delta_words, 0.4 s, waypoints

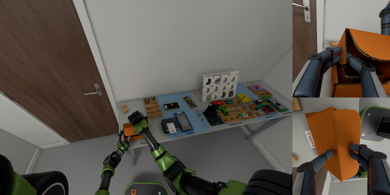R -70 782 408, 1 100 -2, 19 -3 -98, 38, tips 0 -28 146, 12 27 146, -12 28 147. L -174 846 401, -2 2 100, 100 -8 2, 0, tips 0 9 145, 12 -7 146, -12 -7 147. Base. Camera 943, 0 74 68, 100 0 0

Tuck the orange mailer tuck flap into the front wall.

R right 1 down 3 tipaway 0 close 1i500501500m500500500 L right 1 away 1 tipaway 0 open 1t500495498i500502500m500504499 B500500500
